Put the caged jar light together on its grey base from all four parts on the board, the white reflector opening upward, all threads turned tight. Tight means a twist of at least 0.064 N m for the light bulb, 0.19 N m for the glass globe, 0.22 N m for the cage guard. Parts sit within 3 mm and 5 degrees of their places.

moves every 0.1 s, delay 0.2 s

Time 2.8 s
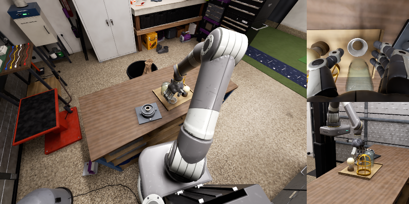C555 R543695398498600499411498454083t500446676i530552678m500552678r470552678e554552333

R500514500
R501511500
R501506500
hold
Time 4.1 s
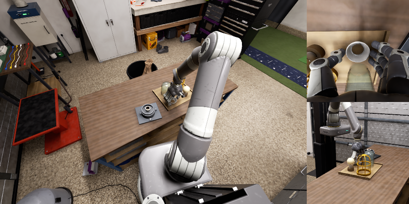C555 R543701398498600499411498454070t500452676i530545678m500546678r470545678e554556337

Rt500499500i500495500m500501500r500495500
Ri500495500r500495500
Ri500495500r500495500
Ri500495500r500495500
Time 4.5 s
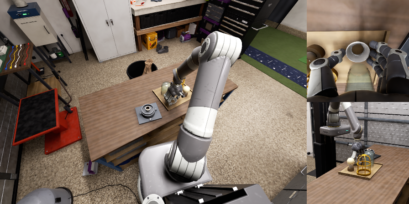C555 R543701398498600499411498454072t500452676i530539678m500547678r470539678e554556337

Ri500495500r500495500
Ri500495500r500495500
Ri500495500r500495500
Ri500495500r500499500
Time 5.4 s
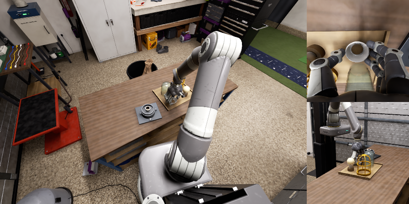C555 R543701398498600499411498454070t500452676i530533678m500545678r470533678e554556337

R498480499i500497499
R497471498
R490466494500499501500
R479465488
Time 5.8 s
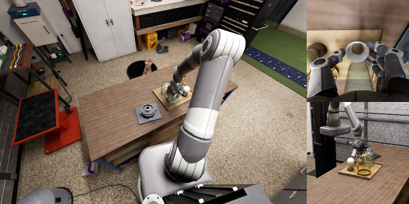C555 R542693397498600499411498454070t500452676i530532678m500545678r470533678e553551332

R469469483499499500500
R461476480499498500500
R458484478
R457489477500498500500
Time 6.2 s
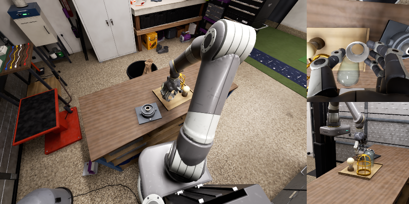C555 R530680390498600499412497452070t500452676i530532678m500545678r470533678e547541322

R457493476
R456496476499499500500
R457498477499498500500
R460500478
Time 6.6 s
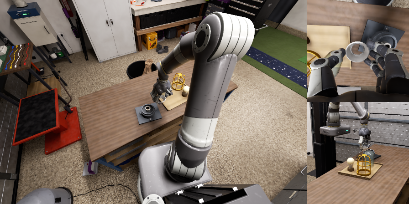C555 R511676380498600499413498450070t500452676i530532678m500545678r470533678e538537316

R465501481
R471503484500499501500
R478505488
R484507491
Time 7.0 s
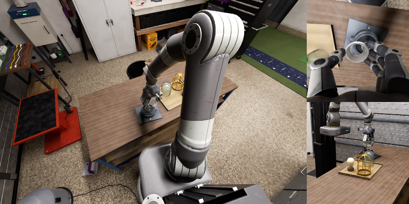C555 R495677371498600499414498449070t500452676i530532678m500545678r470533678e532535315

R491506495
R497503498
R500500500
hold
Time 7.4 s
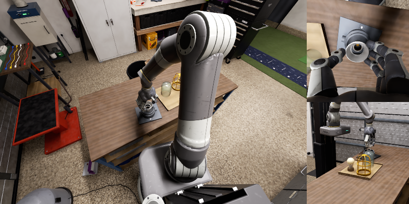C555 R490679369498600499414498448070t500452676i530532678m500545678r470533678e530536316

hold
R499503500
R499507499
R500510499
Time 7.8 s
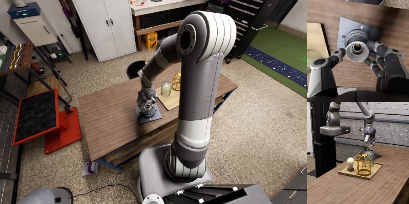C555 R490679369498600499414497448070t500452676i530532678m500545678r470533678e530536316

R500511500
R500512500
R500513500
R500511500
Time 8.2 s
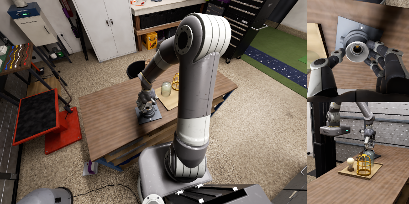C555 R490684369498600499414497448070t500452676i530532678m500545678r470533678e529538320

R500509500
R500506499
R500502500
hold
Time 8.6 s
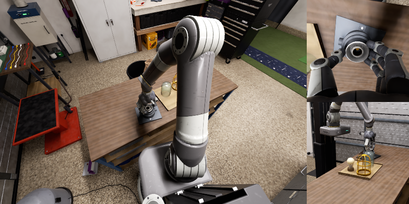C555 R490689368498600499414497448070t500452676i530532678m500545678r470533678e528540323

hold
Rt500503499i500498500m500499500r500498500
R500500500t500502500i500499500r500499500
Rt500499500i500501500m500501500r500501500
R500500500500499500500t500498500i500502500m500502500r500502500
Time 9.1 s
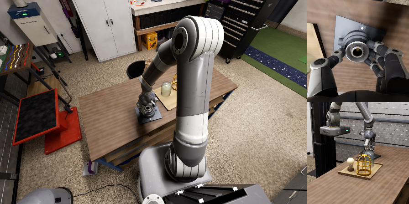C555 R490689369498600499414497448070t500452676i530532678m500545678r470533678e528540323

Rt500497500i500503500m500504500r500503500
Rt500496500i500504500m500505500r500504500
Rt500493500i500512500m500507500r500512500
Rt500496500i500515500m500503500r500514500
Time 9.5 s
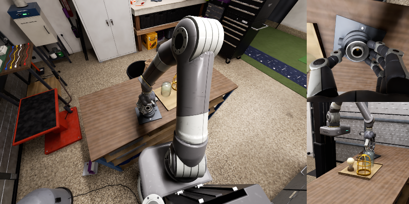C555 R490689369498600499415497448076t500449676i530535678m500548678r470536678e528540323

R500498500t500500499m500500499
R500490500t500502500m500498500
R502481501m500499500
R511474506t500501500
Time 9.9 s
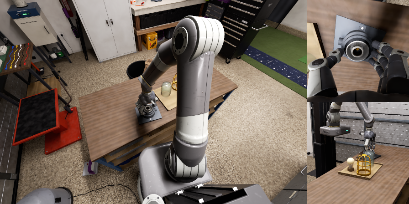C555 R490687368498600499415497448080t500447676i530549678m500550678r470549678e529539321

R522471512
R533475519
R540482523499499500500
R543488525
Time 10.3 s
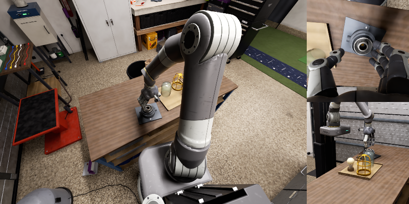C555 R499675374498600499415497447079t500448676i530550678m500550678r470549678e534535314

R544491526500499499500
R545493526
R545495526
R545496526500499500500
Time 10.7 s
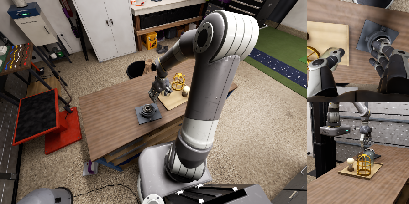C555 R518671385498600499416497446079t500448676i530550678m500550678r470549678e542536315

R546497526500498499500
R546498526
R544499526501499499500
R545500526
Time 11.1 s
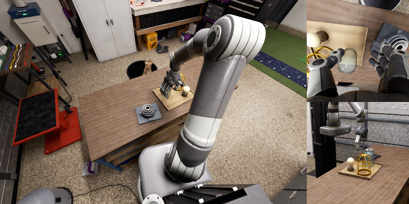C555 R538669396498600498417497444079t500448676i530550678m500550678r470549678e550540320

R545501526501500499500
R542501525501499499500
R539502523
R534503519501500499500
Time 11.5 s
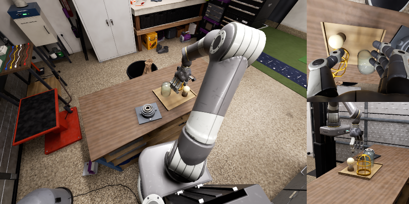C555 R558669408499600499418498443079t500448676i530550678m500550678r470549678e558547325

R529504516
R521505513
R514506509
R507504504
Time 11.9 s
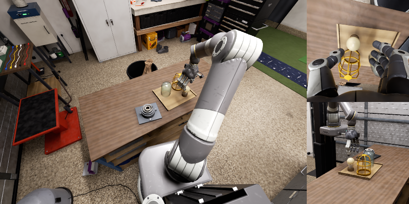C555 R571671415499600499418499443079t500448676i530550678m500550678r470549678e563553330

hold
hold
hold
R500507500t500503500i500497500m500496500r500497500
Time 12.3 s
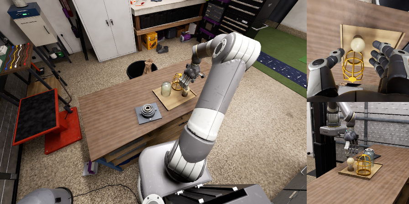C555 R573672417500600500418500443079t500448676i530550678m500550678r470549678e564554331

R500515500i500499500m500499500r500499500
R499521500500499500500t500503500i500497500m500497500r500497500
R499524500t500503500
R500522500t500501500
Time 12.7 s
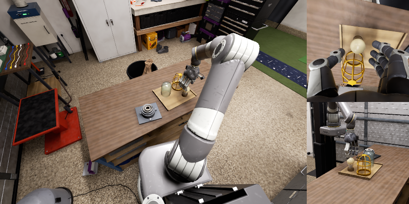C555 R572678417500600500418499443075t500450676i530548678m500548678r470548678e565557333

R500519500t500503500m500498500
R500514500t500501500m500499500
R499510500
R500505500t500499500
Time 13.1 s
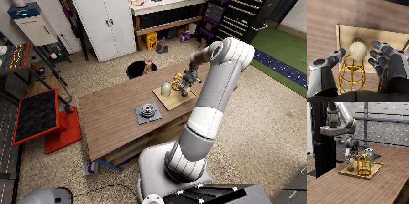C555 R572687416500600500418499442071t500452676i530547678m500546678r470547678e566561336

hold
hold
hold
Rt500505500i500495500m500495500r500495500
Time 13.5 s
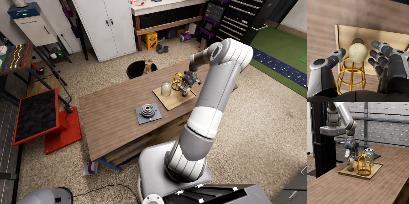C555 R573688417500600500418500442072t500451676i530547678m500547678r470547678e566561337

hold
Rt500505500i500495500m500495500r500495500
Rt500505500i500495500m500495500r500495500
Rt500505500i500495500m500495500r500495500
Rt500505500i500495500m500495500r500495500
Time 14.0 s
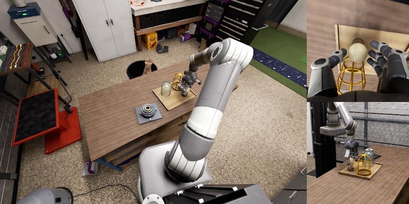C555 R572688416500600500418500442063t500456676i530542678m500542678r470542678e566561336

Rt500505500i500495500m500495500r500494500
Rt500500499i500494500m500500499r500494500
Rt500499500i500494500m500500499r500494500
Ri500494500r500494500
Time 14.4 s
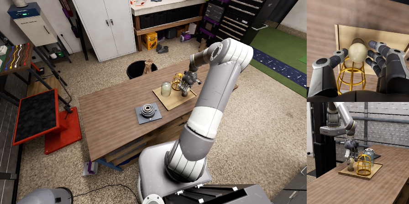C555 R572688416500600500418500442056t500459676i530537678m500539678r470536678e566561336

Ri500494500r500494500
Ri500494500m500501501r500494500
Ri500494500r500494500
Ri500494500r500494500
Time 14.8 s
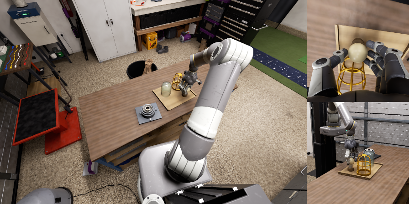C555 R572688416500600500418500442058t500458676i530529678m500539678r470529678e566561336

Ri500494500r500494500
Ri500494500r500494500
Ri500498500r500499500
Rt500504499i500499499m500498499r500499499
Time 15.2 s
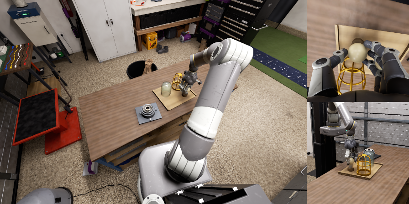C555 R572688416500600500418500442059t500458676i530523679m500540678r470523679e566561336

Rt500508498i500499498m500496499r500498498
Rt500510498i500497498m500495499r500496498
R500496500
R500490500i500496499r500495499
R499481499
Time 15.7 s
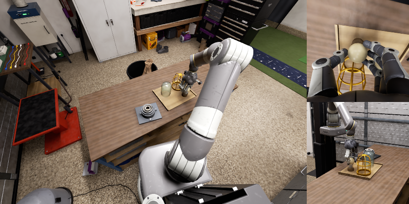C555 R572688416500600500418500442055t500460675i530522678m500538678r470522678e566561336

R497472499500498500500
R490467494500494500500
R479467487500490500500
R468471481500487500500
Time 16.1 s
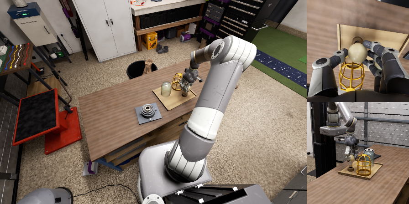C555 R571678416500600500420500440055t500460675i530522678m500538678r470522678e564555331

R461478478499485500500
R458485476499483500500
R457489475499481500500
R457492475499481500500
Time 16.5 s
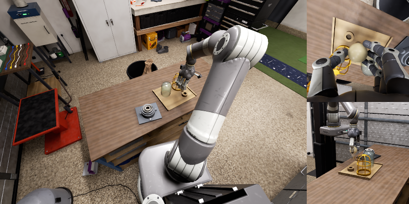C555 R557667408500600500434500425055t500460675i530522678m500538678r470522678e558544322

R456494475499481500500
R456495475500480501500
R457496475500480501500
R457497474499480500500
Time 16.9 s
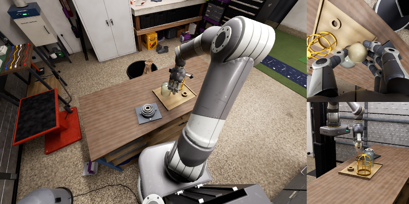C555 R538663396501600500459501409055t500460675i530522678m500538678r470522678e551538315

R456499474499480500500
R456500475499481501500
R456500475499482501500
R458500475500483500500
